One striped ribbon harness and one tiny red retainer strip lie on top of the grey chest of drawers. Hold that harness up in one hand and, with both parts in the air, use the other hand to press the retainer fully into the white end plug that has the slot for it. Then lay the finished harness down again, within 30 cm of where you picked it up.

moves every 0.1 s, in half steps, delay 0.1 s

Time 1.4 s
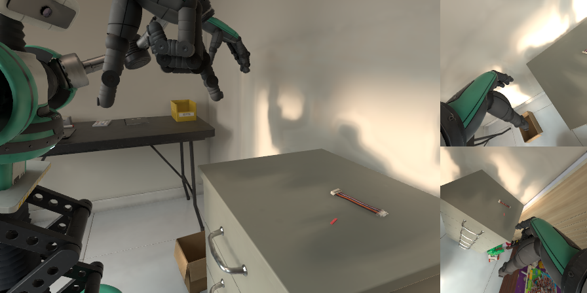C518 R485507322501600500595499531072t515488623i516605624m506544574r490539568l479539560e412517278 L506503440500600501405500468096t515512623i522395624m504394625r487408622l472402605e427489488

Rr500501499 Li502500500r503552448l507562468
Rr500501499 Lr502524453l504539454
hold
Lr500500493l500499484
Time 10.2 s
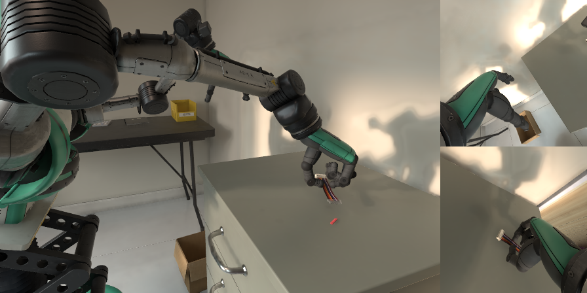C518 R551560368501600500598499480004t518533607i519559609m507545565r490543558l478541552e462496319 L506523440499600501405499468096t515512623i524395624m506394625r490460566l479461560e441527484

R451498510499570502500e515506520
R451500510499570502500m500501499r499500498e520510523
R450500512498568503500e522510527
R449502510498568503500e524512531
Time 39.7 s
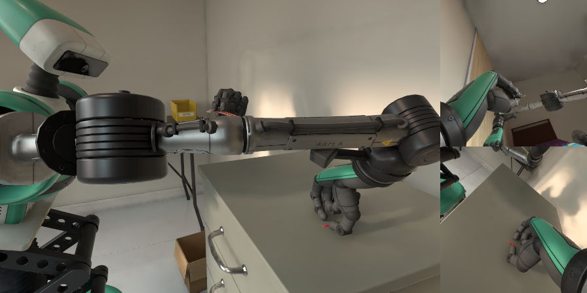C518 R546567347499600500482500598005t517532606i518562608m506543574r490540566l478539559e473520320 L499525396480506402488599508000t515460624i524448626m506445625r491459561l479460555e435570473

R499472502500510500500
R497468500500524500500t500497500i500502499
R494466501498548499500t499492500i499508499
R493468499498570499500
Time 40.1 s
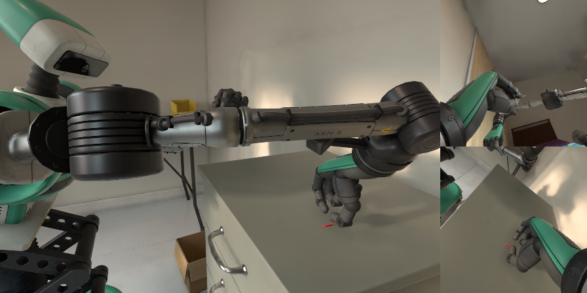C518 R546561347499600499493501600007t517531606i518563608m506543574r490540566l478539559e469517314 L499526396480505402488599508000t515460624i524448626m506445625r491459561l479460555e435570473

R490474500500584500500t500495500
R490482503500588500500
R490494503500588500500e440512437
R490504503498588499500
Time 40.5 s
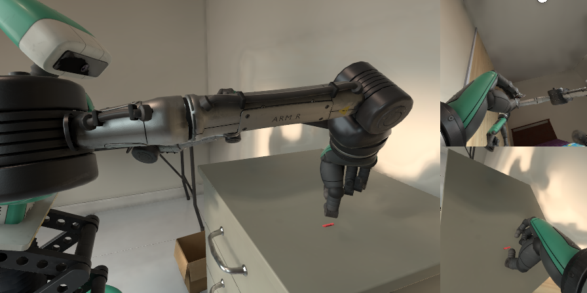C518 R545557347499600499549501587017t517525606i517570607m506543574r490540566l478539559e455516299 L499525396480506402488599508000t515460624i524448626m506445625r491459561l479460555e435570473

R490516503498590499500
R491522505500586497500
R492522504501574498500
R494518501500556500500
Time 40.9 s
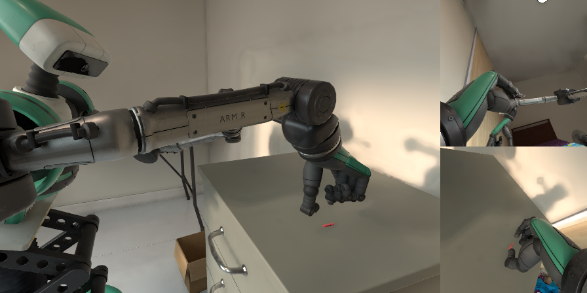C518 R543561348500600500590500544017t517525606i517570607m506543574r490540566l478539559e449518293 L499525396480506402488599508000t515460624i524448626m506445625r491459561l479460555e435570473

R498510499500532500500
R498504499
hold
hold
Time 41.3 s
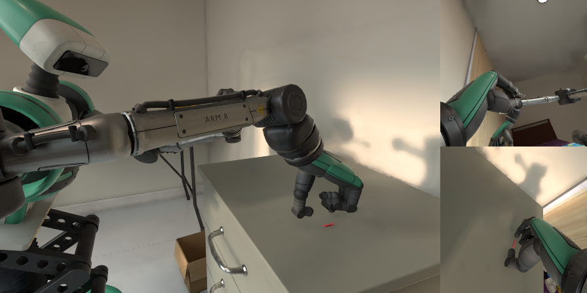C518 R542562348500600500597500526017t517525606i517570607m506543574r490540566l478539559e448518293 L499525396480506402488599508000t515460624i524448626m506445625r491459561l479460555e435570473

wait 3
R508506496499494502500
R515512494499486502500
R516518492500484500500
R512516494501486498500
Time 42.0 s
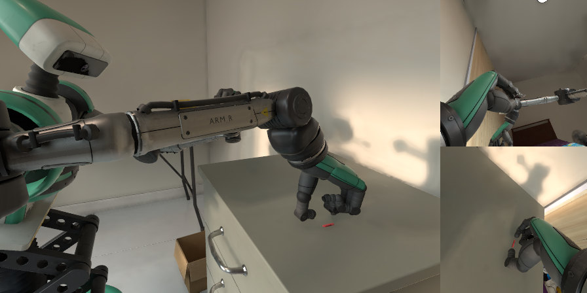C518 R544564347499600499595501532017t517525606i517570607m506543574r490540566l478539559e450517294 L499525396480506402488599508000t515460624i524448626m506445625r491459561l479460555e435570473

R507514495
R501510498
hold
hold
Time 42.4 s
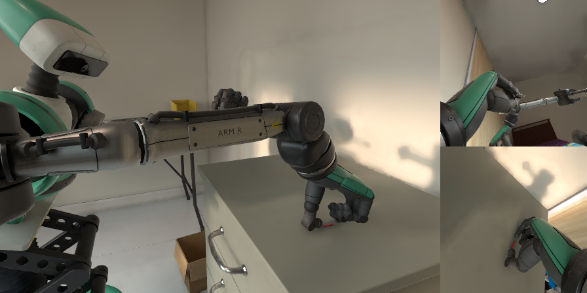C518 R546567346500600500593500536017t517525606i517570607m506543574r490540566l478539559e450518294 L499525396480506402488599508000t515460624i524448626m506445625r491459561l479460555e435570473

hold
Ri500500501
hold
hold
Rt500505500i500495500
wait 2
Ri500496500
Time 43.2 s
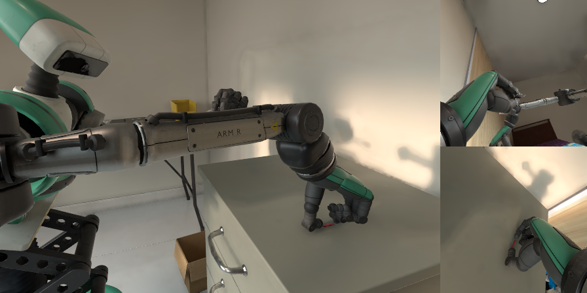C518 R546567346500600500593500536011t517528606i517566607m506543574r490540566l478539559e450518294 L499525396480506402488599508000t515460624i524448626m506445625r491459561l479460555e435570473

Rt500501500 Lt501495498i499504499m500501500
Rt500501500
Rt500499500i500499500
Rt500501499i500498499m500500498r500500498l501500499
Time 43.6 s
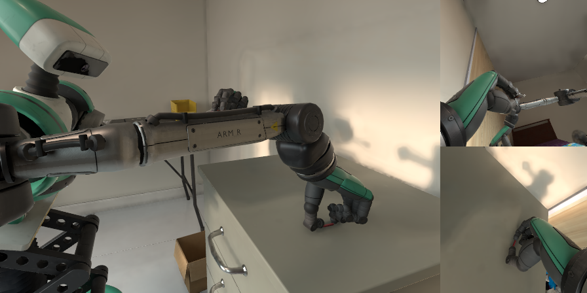C518 R545567346500600500593500536008t517530606i518563607m506543574r490540566l478539559e450518294 L499525396480506402488599508000t515460624i524449626m506445625r491459561l479460555e435570473

Rm500500497r500500497l501500498
Ri500498500m500500497l501500497
Ri500498500m500500497r500500497
Rm500500497l500501498
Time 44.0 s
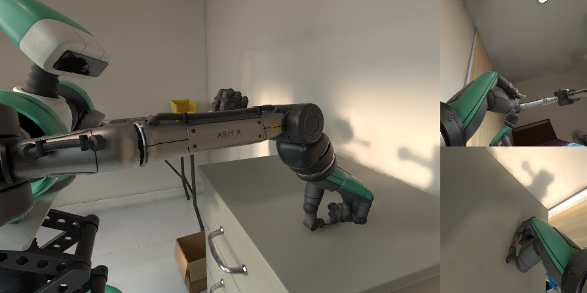C518 R545567346500600500593500536007t517531606i518562607m506544571r490540563l479539557e450518294 L499525396480506402488599508000t515461624i524449626m506445625r491459561l479460555e435570473

Rt500501500r500501498
Rl500501499
Rm500500499
Rt500502499
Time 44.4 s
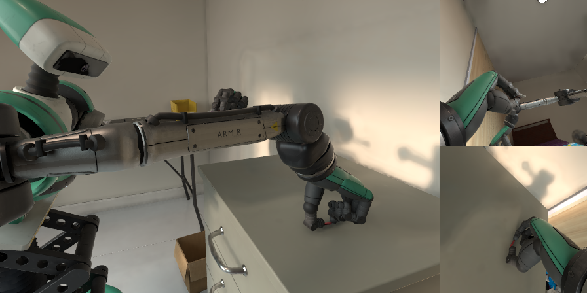C518 R545567346500600500593500536007t517531606i518562607m507544569r490541561l479540555e450518294 L499525396480506402488599508000t515461624i524449626m506445625r491459561l479460555e435570473

R500496500i500497499
R500492500
R500490500
R500490500t500500499i500498499
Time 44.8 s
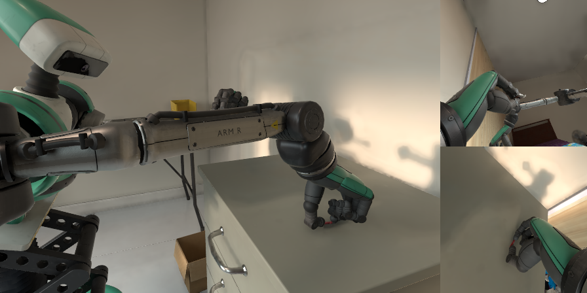C518 R546566346500600500593500536006t518531606i518562608m507544568r490541561l479540555e450518294 L499526396480506402488599508000t515461624i524449626m506445625r491459561l479460555e435570473

R500492500m500500501
Rr500500501l500500501
Lt501495499i500502499m500503499
Rt500501500i501497499
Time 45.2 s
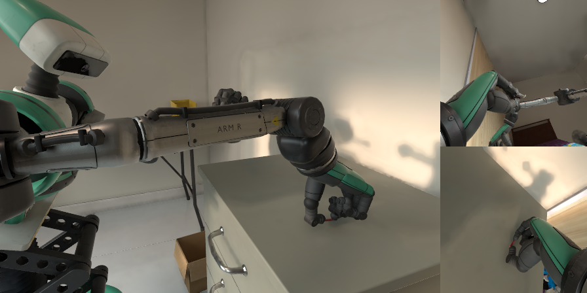C518 R546565346500600500593500536007t518531606i518562608m507543569r490541562l479540556e450517294 L499525396480506402488599508000t515461624i524449626m506445625r491459561l479460555e435570473

Rr500500499
Rm500500499l500500499
hold
R499498502i500498499 L506498479
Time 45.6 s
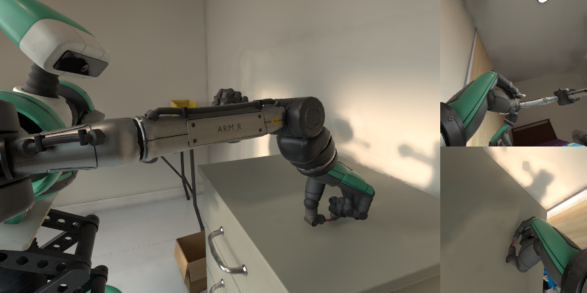C518 R546565346500600500593500536007t518531607i518562608m507544568r490541561l478540555e450517294 L499525396480506402488599508000t515461624i525448626m506445625r491459561l479460555e435570473

R499494502m500500501r500500501l501500500 L518498445e519474469
R498488499t500500499m500500502l501499501 L519498434e523464467
R500484497r500500502 L511500460e514476483
R500476500i500499500m500500502l500500502 Le502494497
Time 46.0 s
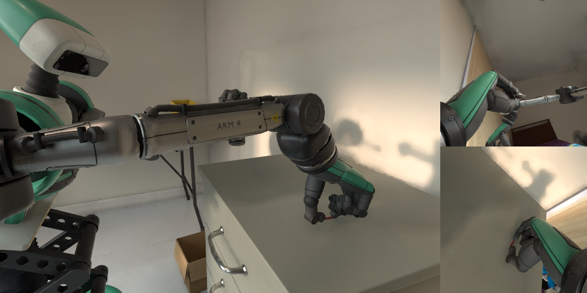C518 R546563346500600500593500536007t518531606i518561608m507543570r491541562l479539556e450517294 L502525386480505402488599508000t515461624i525448626m506445625r491459561l479460555e439564467

R500464503i500498499l500500501 L500500503
R498452503500496500500t499501500
R492442507500492500500m500500499r499500499l500500499
R487434513500488500500t500502500
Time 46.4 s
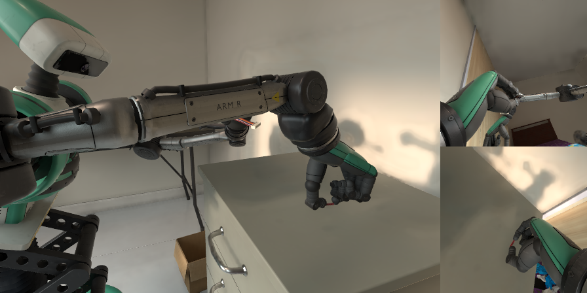C518 R545555347500600500592500538007t517531606i518561607m507543571r490541563l479540557e450515295 L503525386480505402488599508000t515461624i525448626m506445625r491459561l479460555e439564467

R482430519500482500500i500497499m500500498
R475422526501476498500t500501499
R467412535504468498500i501498499
R461406540504460498500i500499499m500500501
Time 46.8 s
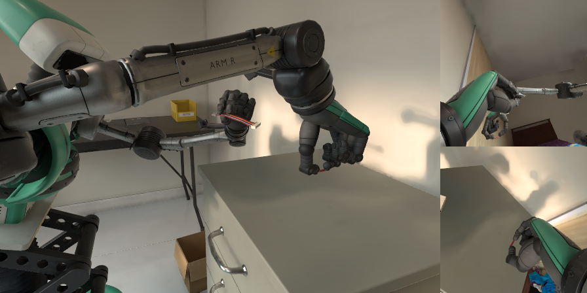C518 R540539352501600501585499553006t518531607i518561608m507543569r490541562l478540556e449511296 L503525386480505402488599508000t515461624i525448626m506445625r491459561l479460555e439564467

R457406545504454498500m500500502r500500501l501500501e507480513
R449414552504450498500i500499500
R441428558504444498500i500498500m500500502
R443444557504444498500m500500501
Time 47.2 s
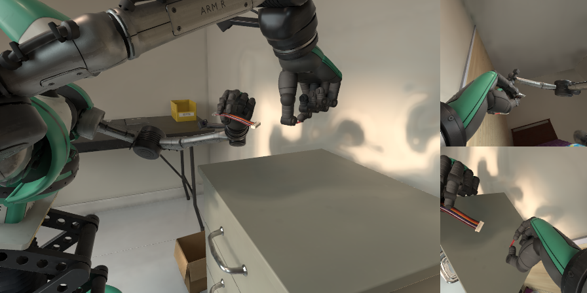C518 R530522362502600503562496578006t517531606i518562608m507543571r490541563l479540557e451506299 L503525386480505402488599508000t515461624i525448626m506445625r491459561l479460555e438564467

R453458550504452498500
R463484537504466501500
R472512526r500500501
R478530518502496501500l500500501
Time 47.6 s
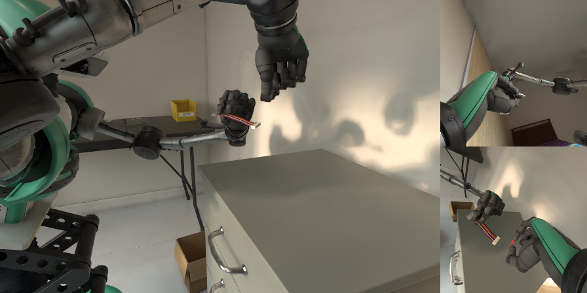C518 R522518370502600506540494591006t517531606i518562608m507543571r490541563l479540557e452505300 L503525386480505402488599508000t515461624i525448626m506445625r491459561l479460555e438564467

R480536515m500500501
R484528513t500499500i500499499
Rr500500501
hold
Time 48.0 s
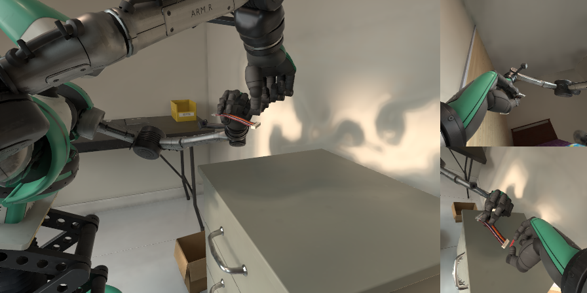C518 R519524373502600506540494591007t517530606i518561608m507543572r490541564l479540558e450508298 L503525386480505402488599508000t515461624i525448626m506445625r491459561l479460555e438564467

Rt500501500
R498500499t500502500r500500499
Rt500502499i500498499m500500499l500500499
Rm500501498r500500498l500500498
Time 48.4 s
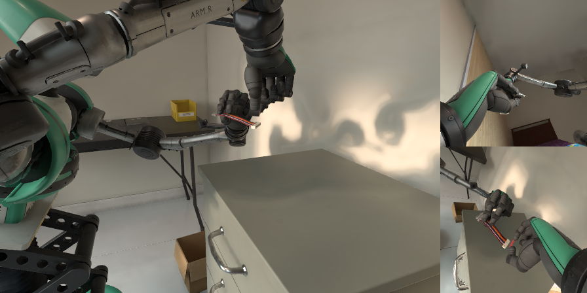C518 R519524373502600506540494591006t517531607i518562608m507543572r490541564l479540558e450508298 L503525386480505402488599508000t515461624i525448626m506445625r491459561l479460555e438564467

Rt500501499
Ri500498500
Rl501500500
Rm500499501r500500501l501500501 Lt502495499i499504499
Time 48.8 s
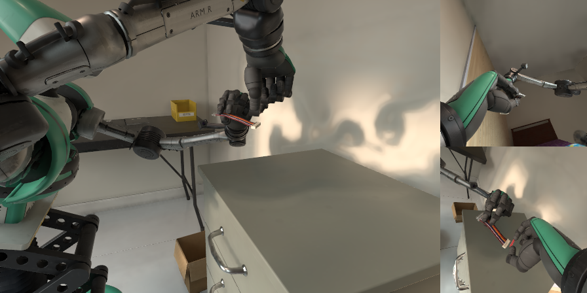C518 R519524373502600506540494591007t518531606i518562608m507544570r490541562l478540556e450508298 L503525386480505402488599508000t515461624i525448626m506445625r491459561l479460555e438564467

R500500500t500499500
R499504502503500500500i500499499m500500502l500500501
R496508502504502498500r500500501l500500501
R495514503508504496500t500501500
